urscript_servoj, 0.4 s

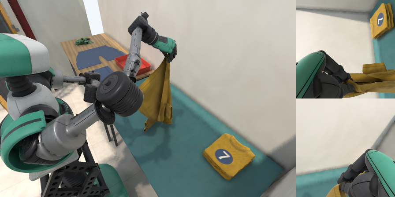R joints 125 22 -100 78 -106 82 -81, 608 -66 1363, 33 22 -92, 77 -62 13, 0, tips 13 42 124, 21 49 125, 5 51 126, -12 47 122, -28 49 109. L joints 64 10 -73 126 5 -104 16, 396 -79 1182, 67 34 -66, -57 80 -18, 0, tips 16 -40 125, 22 -51 126, 6 -49 127, -12 -47 122, -28 -49 109. Torso joints 374. Base. Camera 146 -614 1717, 40 64 -66, 84 -54 -2
servoj([2.1839, 0.3915, -1.7441, 1.3657, -1.8512, 1.4388, -1.4058]) # right
rq_move(255) # right
set_thumb([0.013, 0.042, 0.124]) # right
set_index([0.021, 0.049, 0.125]) # right
set_middle([0.005, 0.051, 0.126]) # right
set_ring([-0.012, 0.047, 0.122]) # right
set_little([-0.028, 0.049, 0.109]) # right
servoj([1.1176, 0.1685, -1.2756, 2.1936, 0.0830, -1.8147, 0.2710]) # left
rq_move(255) # left
set_thumb([0.016, -0.040, 0.125]) # left
set_index([0.022, -0.051, 0.126]) # left
set_middle([0.006, -0.049, 0.127]) # left
set_ring([-0.012, -0.047, 0.122]) # left
set_little([-0.028, -0.049, 0.109]) # left
set_torso([0.374])
set_base([0.000, 0.000, 0.0000])

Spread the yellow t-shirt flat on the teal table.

servoj([2.1428, 0.5021, -1.7139, 1.3933, -1.8328, 1.2692, -1.6829]) # right
set_thumb([0.020, 0.078, 0.104]) # right
set_index([0.019, 0.028, 0.115]) # right
set_middle([0.005, 0.038, 0.120]) # right
set_ring([-0.012, 0.048, 0.122]) # right
servoj([1.0804, 0.2457, -1.1150, 2.3266, 0.2313, -1.7514, 0.2308]) # left
set_thumb([0.020, -0.079, 0.104]) # left
set_index([0.019, -0.029, 0.115]) # left
set_middle([0.005, -0.036, 0.120]) # left
set_little([-0.028, -0.050, 0.109]) # left
set_base([0.000, 0.000, 0.0001])
